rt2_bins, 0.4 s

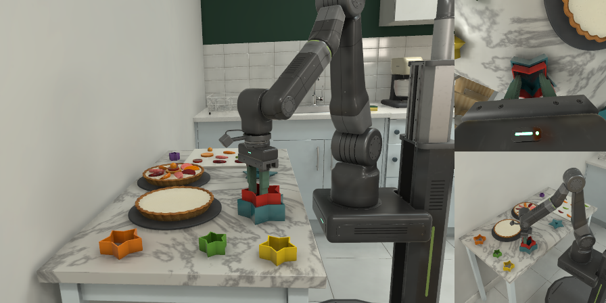R 374 230 69, 0 0 -100, 55 -83 0, 38. Base. Camera 401 1104 381, 5 -97 -23, -100 -5 -4

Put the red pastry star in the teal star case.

0 128 128 102 128 128 128 160 128 128 128
